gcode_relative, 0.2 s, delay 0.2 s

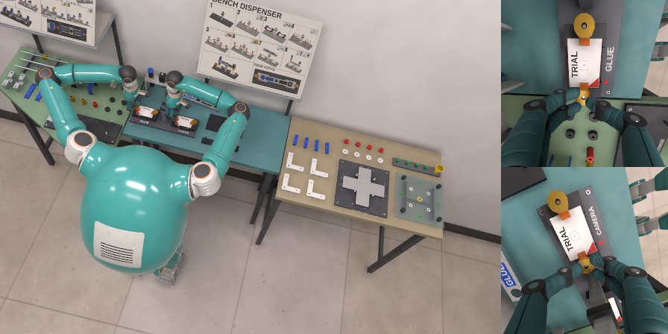R 468 3 865, -5 1 -100, -95 32 5, 11, tips 0 -11 142, 12 16 146, -12 17 146. L 463 190 865, 7 1 -100, -100 3 -7, 6, tips 0 10 141, 12 -14 146, -12 -12 145. Base. Camera -600 -367 2462, 49 -1 -87, 21 -97 13

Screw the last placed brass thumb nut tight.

T1 G91 G1 X0.3 Y1.0 Z-0.1 A0.0 B0.2 C24.8 S13.7
T1 M100 (thumb) 0.0 13.6 -4.4
T1 M100 (index) 0.0 -9.7 -2.8
T1 M100 (middle) 0.0 -8.4 -2.6
T2 G91 G1 X0.0 Y0.0 Z0.0 A0.0 B0.0 C0.0 S0.0
